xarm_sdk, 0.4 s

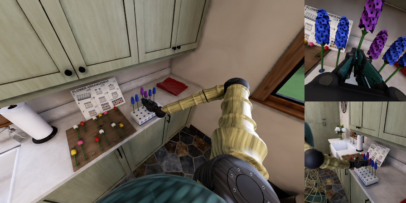R 782 -364 169, 98 13 -14, 13 -99 0, 5. Base. Camera 123 -47 770, 65 -41 -64, -53 -85 0
arm.set_servo_cartesian([782.5, -363.9, 169.1, -178.9, -81.7, 6.6])
arm.set_gripper_position(37)
base.move(0.0, 0.0, 0.0)

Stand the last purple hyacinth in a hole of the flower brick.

arm.set_servo_cartesian([799.8, -361.4, 166.1, -180.4, -82.7, 7.9])
arm.set_gripper_position(1)
